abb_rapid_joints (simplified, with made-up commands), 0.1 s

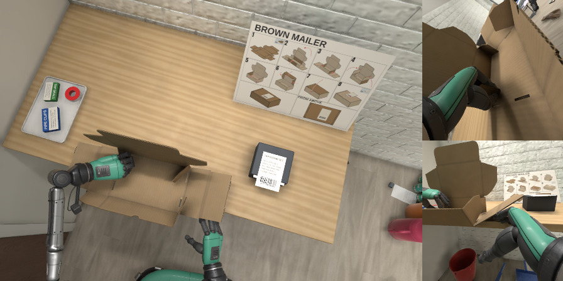R joints 5 29 -42 112 -49 -28 113, 481 -10 845, 55 62 -56, 82 -26 51, 96, tips 15 -12 123, 20 102 125, 4 106 126, -12 103 123, -27 101 104. L joints 45 23 -4 63 71 -79 -93, 633 244 868, 40 -16 -90, -14 96 -24, 0, tips 13 -38 122, 21 -53 126, 4 -50 123, -12 -57 121, -27 -63 109. Torso joints 258. Base. Camera 504 -63 1874, 25 4 -97, 15 -99 0
T_ROB_R: MoveAbsJ [5.3,28.9,-41.8,112.2,-49.2,-27.8,112.6], v10, fine, tool0;
T_ROB_R: g_MoveTo 96.0;
T_ROB_R: Set_thumb [15.1,-12.3,122.8];
T_ROB_R: Set_index [20.4,102.0,125.4];
T_ROB_R: Set_middle [4.2,106.1,125.6];
T_ROB_R: Set_ring [-12.4,103.0,122.7];
T_ROB_R: Set_little [-27.1,101.4,103.8];
T_ROB_L: MoveAbsJ [44.6,22.7,-4.3,63.1,70.6,-78.6,-92.8], v10, fine, tool0;
T_ROB_L: g_MoveTo 0.0;
T_ROB_L: Set_thumb [13.4,-37.6,122.2];
T_ROB_L: Set_index [21.0,-53.2,126.5];
T_ROB_L: Set_middle [4.0,-50.4,123.2];
T_ROB_L: Set_ring [-12.2,-57.5,120.8];
T_ROB_L: Set_little [-27.2,-63.0,109.1];
Set_torso [257.9];
Set_base [0.0,0.0,0.0];

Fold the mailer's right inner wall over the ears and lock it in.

T_ROB_R: MoveAbsJ [12.6,32.9,-46.9,117.0,-33.7,-37.6,101.0], v300, fine, tool0;
T_ROB_R: Set_thumb [15.1,-12.6,123.7];
T_ROB_R: Set_index [21.4,106.4,124.0];
T_ROB_R: Set_middle [4.2,106.2,125.6];
T_ROB_R: Set_ring [-12.4,107.7,121.1];
T_ROB_R: Set_little [-27.8,104.3,101.9];
T_ROB_L: MoveAbsJ [45.0,22.1,-4.6,60.1,70.8,-78.5,-95.0], v150, fine, tool0;
T_ROB_L: Set_thumb [16.6,-48.9,118.9];
T_ROB_L: Set_index [20.0,-40.1,122.1];
T_ROB_L: Set_middle [4.3,-48.5,122.5];
T_ROB_L: Set_ring [-12.2,-57.6,120.9];
T_ROB_L: Set_little [-27.1,-63.8,109.1];
Set_base [0.1,0.0,0.0];
